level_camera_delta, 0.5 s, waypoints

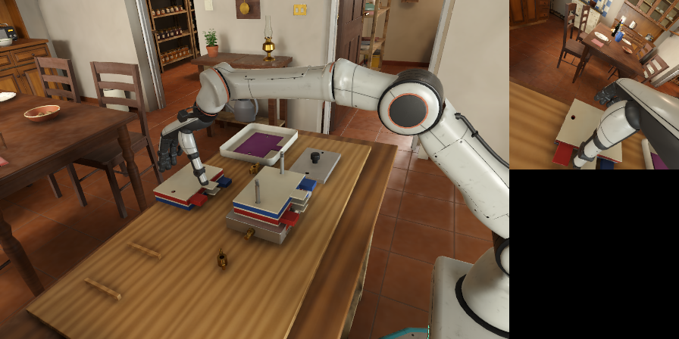R -229 476 786, -6 99 -12, -82 2 57, 136, tips 22 -14 176, 30 146 177, 6 147 178, -18 148 173, -39 144 148. Base. Camera 566, -3 52 85, 100 5 0

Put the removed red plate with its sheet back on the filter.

R496504502500501502499t500500501i500500500m500500500r500501500l500501499 B500500500
